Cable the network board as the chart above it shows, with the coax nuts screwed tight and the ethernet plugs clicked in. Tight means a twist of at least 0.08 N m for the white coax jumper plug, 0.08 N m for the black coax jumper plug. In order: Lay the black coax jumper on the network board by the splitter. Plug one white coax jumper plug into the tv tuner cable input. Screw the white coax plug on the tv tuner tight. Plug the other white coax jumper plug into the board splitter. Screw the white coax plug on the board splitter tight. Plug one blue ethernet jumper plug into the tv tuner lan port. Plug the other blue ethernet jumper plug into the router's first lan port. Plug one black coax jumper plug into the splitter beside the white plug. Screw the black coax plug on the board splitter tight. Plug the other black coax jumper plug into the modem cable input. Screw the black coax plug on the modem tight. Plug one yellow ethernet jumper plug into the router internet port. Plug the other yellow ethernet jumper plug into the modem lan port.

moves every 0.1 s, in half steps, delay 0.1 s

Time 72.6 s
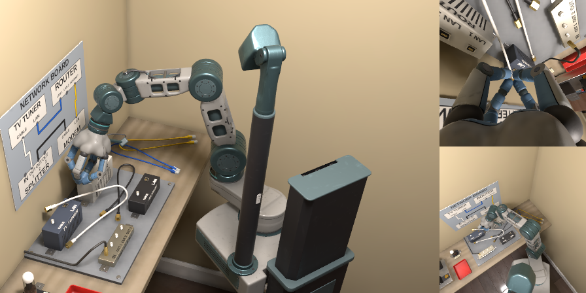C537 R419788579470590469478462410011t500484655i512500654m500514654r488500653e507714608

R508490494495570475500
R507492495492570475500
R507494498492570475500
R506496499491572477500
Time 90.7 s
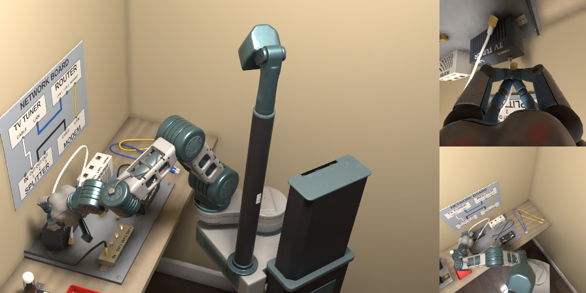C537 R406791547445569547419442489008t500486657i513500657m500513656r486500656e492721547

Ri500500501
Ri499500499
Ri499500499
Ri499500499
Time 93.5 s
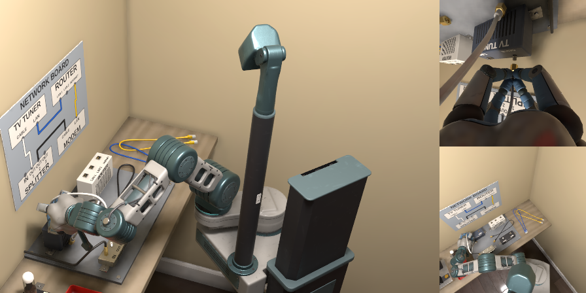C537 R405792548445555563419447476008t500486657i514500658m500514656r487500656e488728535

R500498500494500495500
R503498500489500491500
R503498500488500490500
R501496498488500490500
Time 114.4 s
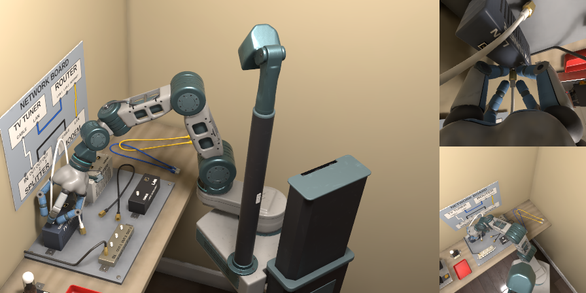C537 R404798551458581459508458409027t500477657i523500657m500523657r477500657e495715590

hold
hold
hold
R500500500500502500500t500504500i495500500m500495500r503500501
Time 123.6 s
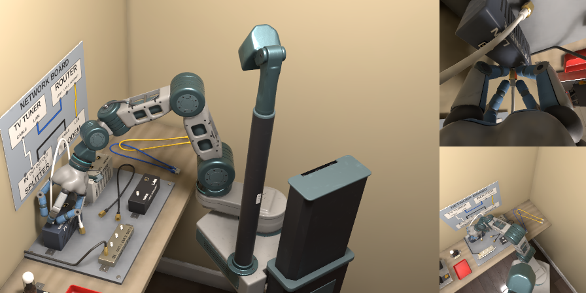C537 R404798551458581459508458409025t500478657i522500657m500522657r478500657e494715589

R501500498500510500500t500505500i495500500m500501500r505500500
R501500498500520500500t500501500i495500500m500501500r505500500
R503500497500534500500t500503498i495500498m500492497r505500498
R504500493500560500500t500509495i486500492m500481491r513500492
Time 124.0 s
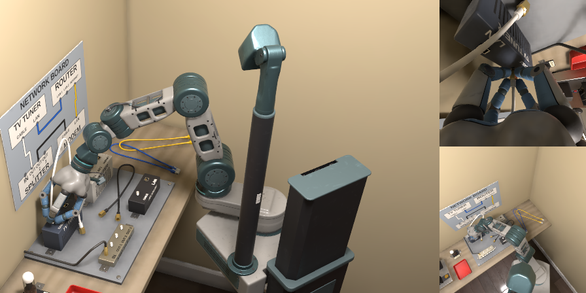C537 R404798551454581463499458409017t500483658i518500658m500519658r484500658e497714587

R502502491500582500500t500514492i478500486m500475486r521500487
R502500491501592498500t500514492i477500485m500475485r521500486
R502500491501594498500i478500486r520500487
R501500490502594501500m500476486
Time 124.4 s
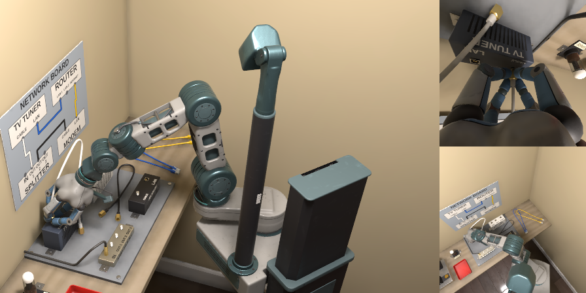C537 R404798550442581491453458422013t500484656i516500657m500516657r485500656e503712575

R498500490502594501500r520500488
R496500492500594500500
R495498493500592500500
R494498495502578501500
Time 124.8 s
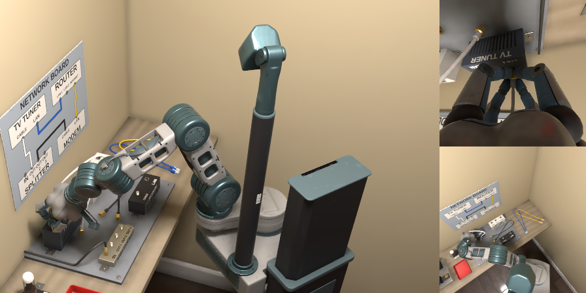C537 R404798550453581534412459477013t500484656i516500657m500516657r486500656e495716553

R495500496502562501500
R494498498502552501500
R497500497502542501500
R498500499499524502500
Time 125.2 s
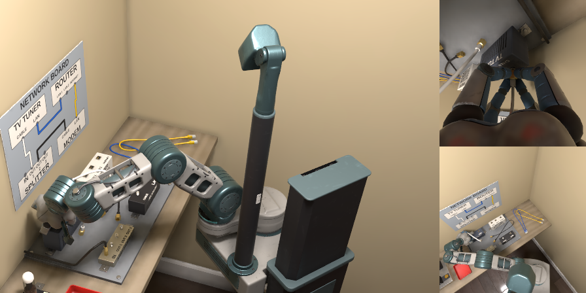C537 R404798549473581552411459518012t500484656i516500657m500515657r486500656e482730535

hold
Rt500512494i479501488m500478487r518501490
Rt500511495i481501489m500480489r516501491
Rt500509496i484501491m500483491r514501493
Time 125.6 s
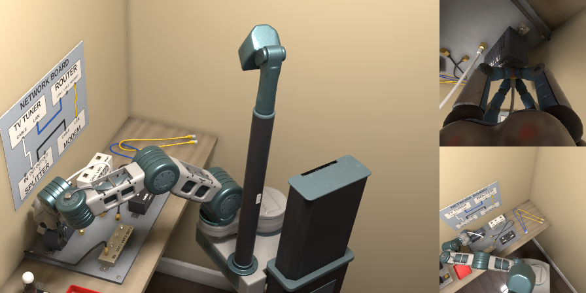C537 R404798549476581553412458524012t500484656i516500657m500515657r486500656e478735531

R500500500500498500500t500504498i493500496m500493496r506500497
R500500500500494500500t500499500i501500500m500501500r499500500
R502498501500484500500t500497500i503500500m500503500r497500500
R502496501500474500500t500496500i504500500m500504500r496500500
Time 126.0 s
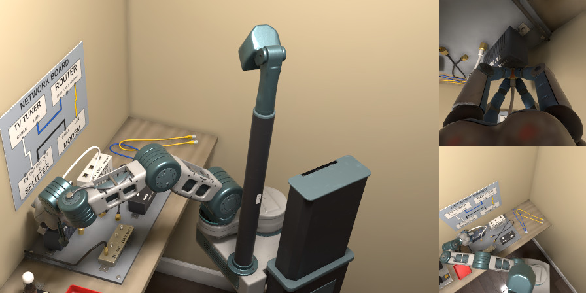C537 R404798549474581553412458521016t500482657i518500657m500517657r484500657e479734532

R502494504500454500500
R503494505500434500500t500499500m500504500r497500500
R508496506498420499500
R508498506498410499500t500499500i501500500r497500500e576444602
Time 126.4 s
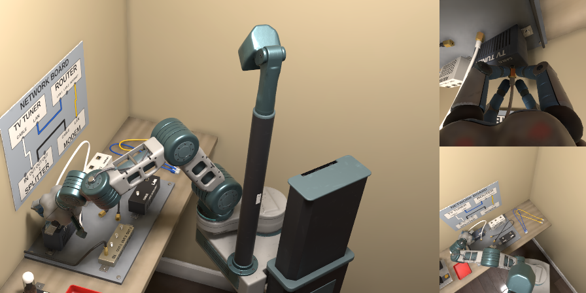C537 R403797549459580543410458492022t500479657i521500657m500520657r481500657e489721544

R506498508498404499500i502500500
R505498509498404499500t500498501m500501500r498500501
R501498511498404499500
R498498509498402499500r499500501
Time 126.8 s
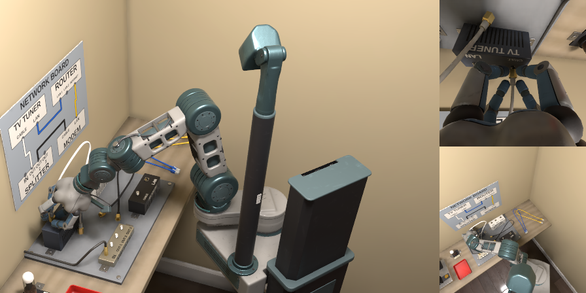C537 R404797550442581503439459432026t500478657i523500657m500522657r478500657e502713566

R497500510497402500500
R494504510497402500500
R494506510497420500500
R496502507499456502500
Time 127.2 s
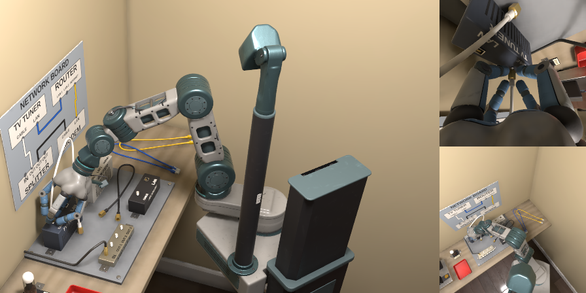C537 R404798550451581468490459409027t500477658i523500657m500523657r477500658e499713584

hold
hold
hold
hold
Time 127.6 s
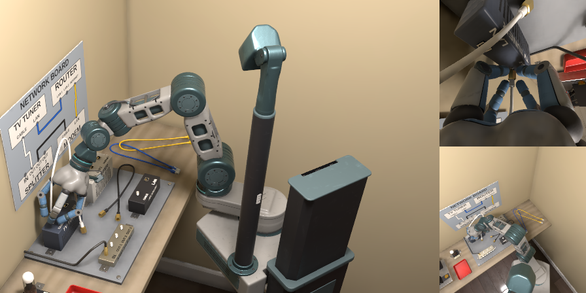C537 R404798551457581459508458409027t500477658i523500657m500523657r477500658e495715589

hold
R499500502
hold
hold
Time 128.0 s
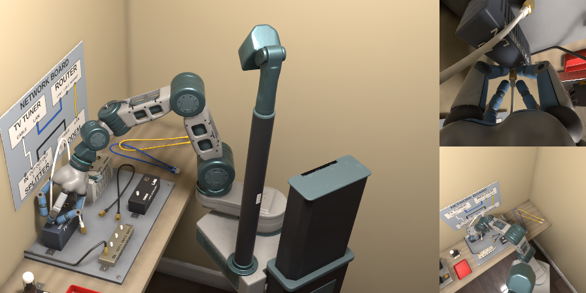C537 R404798551457581459508458409027t500477658i523500657m500523657r477500658e495715589

hold
hold
Rt500505500i491500500m500495500r505500500
R500500500500504500500
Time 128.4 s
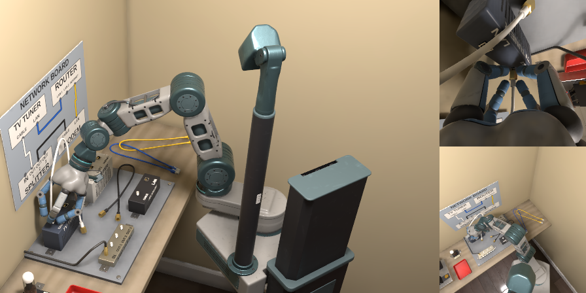C537 R404798551457581459508458409027t500477658i523500657m500523657r477500658e494715589

R500500500500506500500t500505500i496500500r505500500
R501500498500510500500t500505500i501500500m500495500r506500500
R500500497500522500500t500503499i495500498m500496498r504500498
R501500496500536500500t500508495i486500493m500487493r512500493
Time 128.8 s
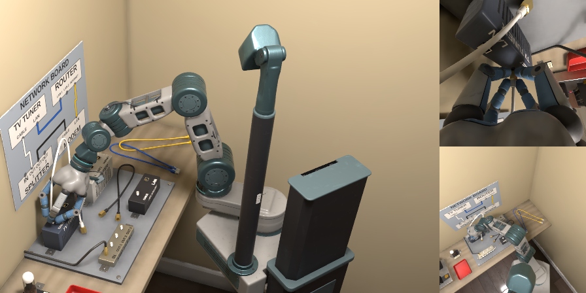C537 R404798551456581461504458409018t500483658i518500658m500519658r483500658e496714588

R502500494500558500500t500511493i479500489m500481489r517500490
R502500491500580500500t500512493i479500488m500480489r518500489
R502498491500592500500t500513493i477500487m500479488r519500489
R501498490500594500500t500513493i476500486m500478487r520500488
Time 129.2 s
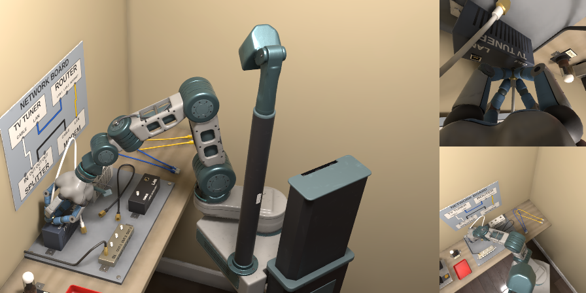C537 R404798551443581486460458418014t500484656i516500657m500517657r485500656e502712579

R498498490502596501500
R496498492502596501500
R494498492502594501500
R492498494502592501500
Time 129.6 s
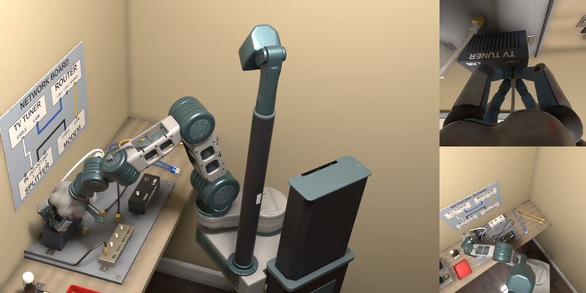C537 R404798550446581522420459456014t500484656i516500657m500517657r485500656e498714558

R494498495502578501500
R493498496500562503500
R493496499500552503500
R494498498502542501500
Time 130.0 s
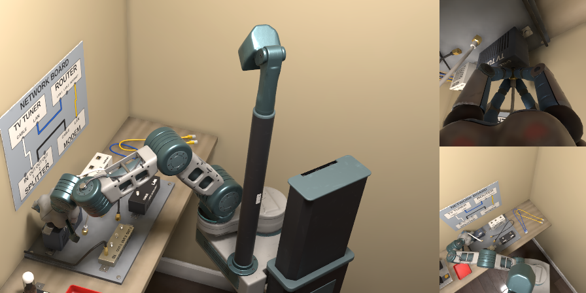C537 R404798549469581549409459510013t500484656i516500657m500517656r485500656e485725539

R497500500502524501500
hold
hold
Rt500509496i482500491m501485492r513500493
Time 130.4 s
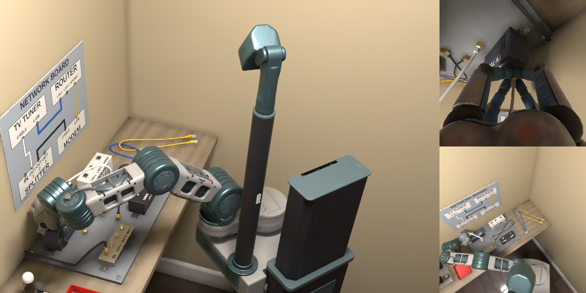C537 R404798549476581553412459523013t500484656i516500657m500517656r485500656e478735531

R499498502t500505497i490500495m501491495r508500496
R499498502500496500500t500501499i498500499m500498499r501500499
R499498502500490500500t500499500i501500500m500502500r499500500
R500496503500480500500t500497500i503500500m500504500r497500500
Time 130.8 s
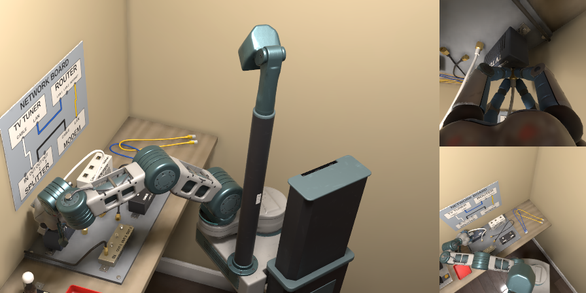C537 R404798549475581553412459522016t500483657i517500657m500518657r484500657e478735532

R502494504500464500500t500497500i503500500r497500500
R503494505500444500500m500502500
R506494505497426500500
R506498505497414500500
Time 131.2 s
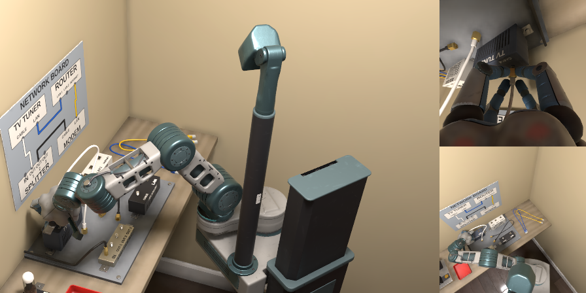C537 R403797550459580543409458492022t500479657i520500657m500521657r481500657e487724541

R506500508498408499500t500499500i501500500m500501500r498500500e572452607
R506500508498404499500i501500500
R504500508498402499500i501500499
R501498511498402499500r498500500
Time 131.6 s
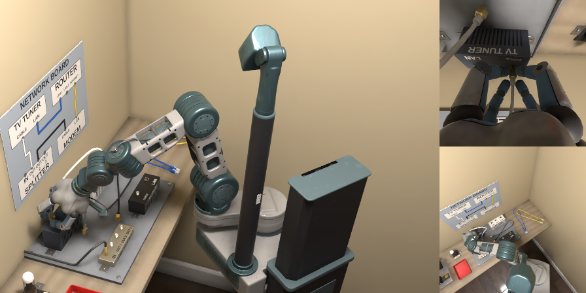C537 R404797550441581508434459437024t500479657i522500657m500521657r479500657e501713563

R498498512498402499500t500499501i501500500m500501501r498500501
R495502509498402499500
R494506510498406499500
R495504509499436502500
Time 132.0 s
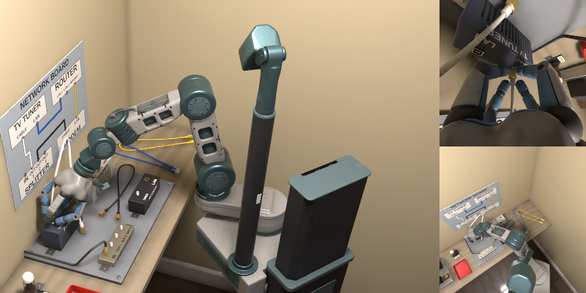C537 R404798551451581469490459409026t500477658i523500657m500523657r477500657e500713583

R498502506499472502500
hold
hold
hold
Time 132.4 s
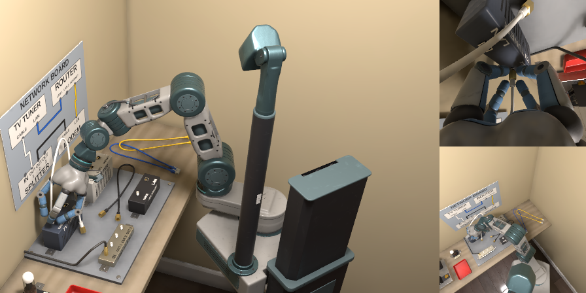C537 R404798551458581459509459409026t500477658i523500657m500523658r477500657e494715589

hold
Rt500502500i499500500m500498500r501500500
R500500500500502500500t500506500i496500500m500495500r505500500
R501500498500504500500m500495500
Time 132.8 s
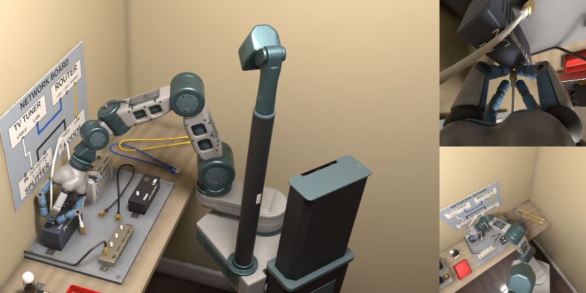C537 R404798551458581459508458409024t500478658i522500657m500522658r478500657e494715589

R501500498500508500500t500506500i496500500m500494500r505500500
R501500498500510500500t500502500i495500500m500494500r505500500
R501500498500520500500t500502499i499500500m500498499r501500500
R501500496500536500500t500509496i490500495m500488494r511500495
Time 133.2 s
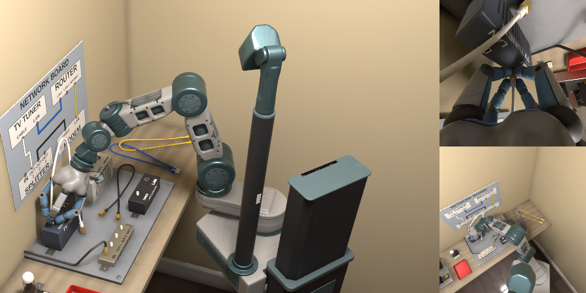C537 R404798551455581462502458409016t500483658i519500658m500518659r483500658e496714588

R502500494500560500500t500515492i481500489m500479488r519500489
R502500491500582500500t500518491i475500486m500474485r524500486
R501500490500592500500t500517491
R501500490500594500500r523500486
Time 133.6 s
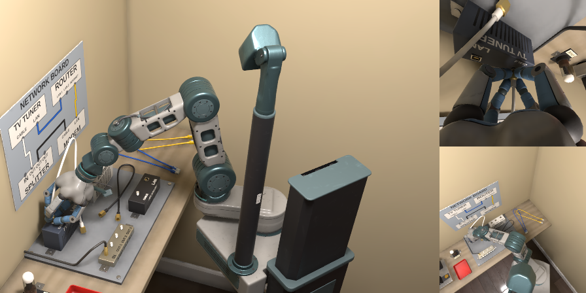C537 R404798551443581487460458419012t500485657i517500657m500517658r485500657e502712579

R498498490500594500500
R495498491502594501500
R492498491502596501500
R491498492502592501500
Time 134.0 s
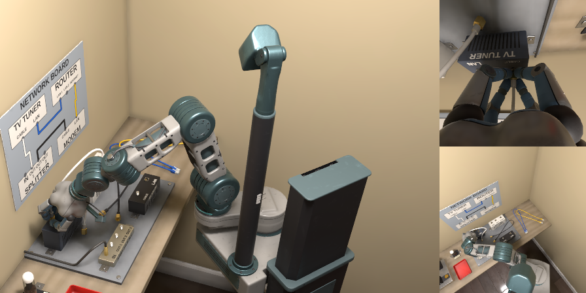C537 R404798550448581526417459462012t500485657i517500657m500516658r485500657e498714559

R491498495500578503500
R491498498500562503500
R491498498500552503500
R493498499502542501500
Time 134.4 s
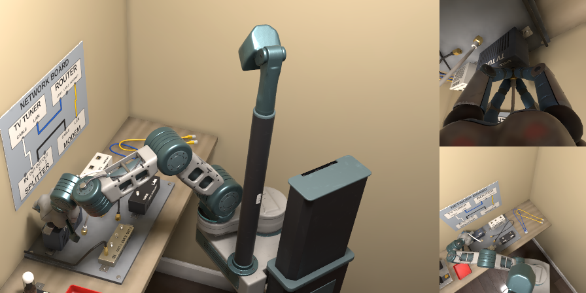C537 R404798549469581549409459510012t500485657i517500657m500516658r485500657e485726539

R496500499502524501500
hold
hold
hold
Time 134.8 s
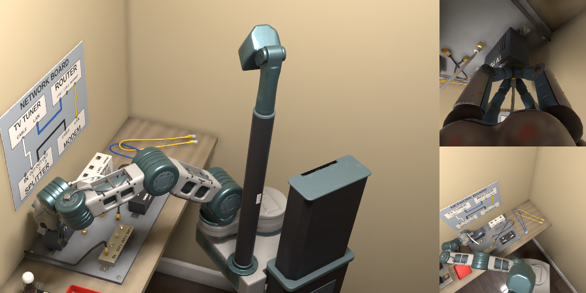C537 R404798549477581553412459524012t500485657i517500657m500516658r485500657e477736531

R497498503502496501500t500510495i485500493m500485492r514500493
R497498503502492501500t500502499i497500499m500497499r502500499
R497496503500484500500t500498500i502500500m500502500r498500500
R499496504500472500500t500497500i504500500m500504500r496500500
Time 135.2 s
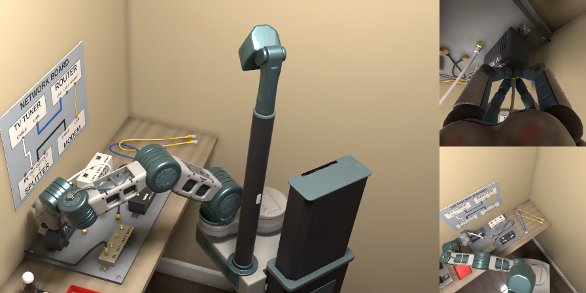C537 R404798549475581553411459521013t500485658i518500657m500517658r484500657e479734532

R499494507499448502500t500494499i506500499m500506499r494500499
R504494508499428502500t500494499i506500500r494500500
R506496508498416499500i502500500r496500500e578430597
R506500505498408499500t500498500m500501500
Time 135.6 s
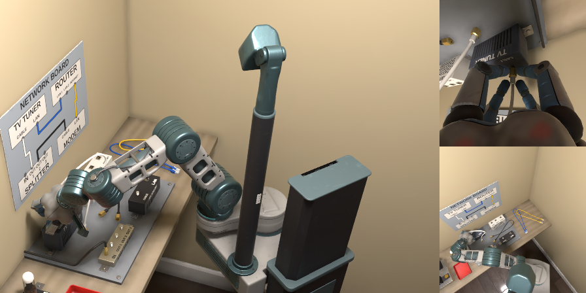C537 R404797550455580539411458483027t500477657i524500657m500523657r478500657e490721545

R506500505498404499500t500501500
R504500511498402499500
R501500511497402497500
R501500508497402497500
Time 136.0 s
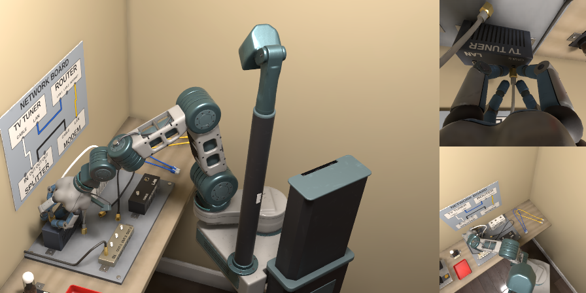C537 R404797550441581507436459435027t500477657i523500657m500523657r477500657e502712567

R498500509498402499500
R495504509497402500500
R496504507497424500500
R499502507497462500500
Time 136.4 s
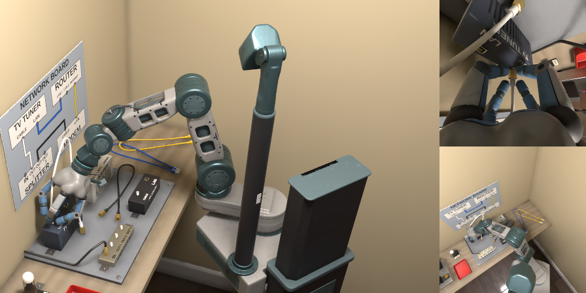C537 R404798551454581464499459409027t500477657i523500657m500523657r477500657e498713585

hold
hold
hold
R499500502500502500500t500502500i498500500m500498500r502500500
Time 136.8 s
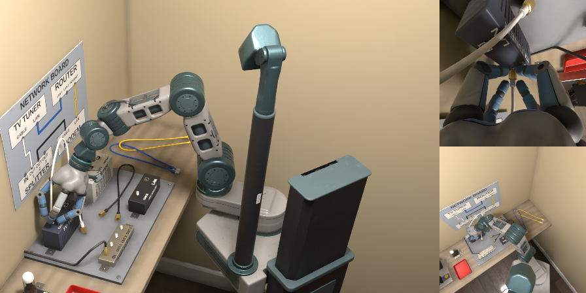C537 R404798551458581459508458410027t500477657i523500657m500523657r477500657e494715589

R500500500500504500500t500504500i490500500m500495500r510500500
R501500498500506500500t500504500i493500500
R501500498500510500500t500504500m500495500r504500500
R501500498500522500500t500505500i501500499m500495500
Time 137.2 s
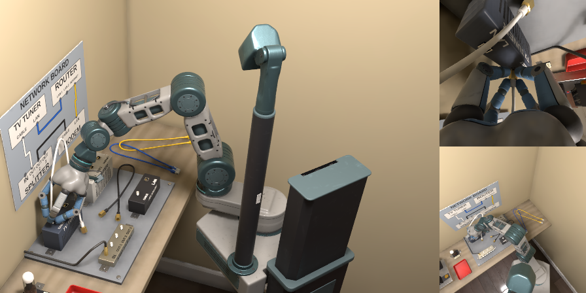C537 R404798551457581460505458409019t500481657i519500658m500519657r484500658e495715589

R503500497500536500500i501500499m500495500
R502500494500560500500t500501499i495500498m500497498r505500498
R502500491500582500500t500507496i485500494m500488494r514500494
R502500491503592500500t500513493i476500489m500479488r522500489
